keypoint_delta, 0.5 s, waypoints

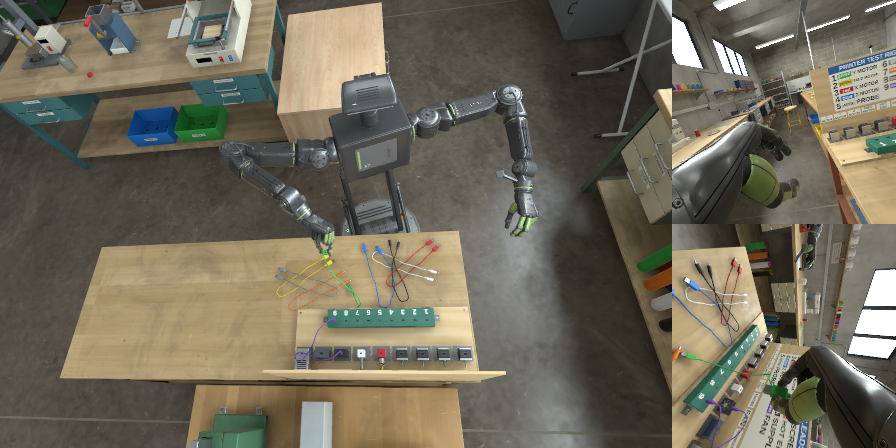R -212 1164 475, -2 67 -74, 100 -1 -3, 4, tips 16 33 124, 16 58 126, 6 45 63, -10 43 56, -22 42 50. L 456 1263 556, -33 78 -53, -21 48 85, 34, tips 15 -22 124, 24 -71 125, 6 -71 125, -10 -40 66, -21 -39 59. Base. Camera 1492, -13 89 44, 99 15 0

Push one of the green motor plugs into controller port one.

R530583501502504504493504504t503519494i504478491m500500501r500499501l500500500 L500499499501502502501503501t500500500i500501500r500500500l500500500 B500500500
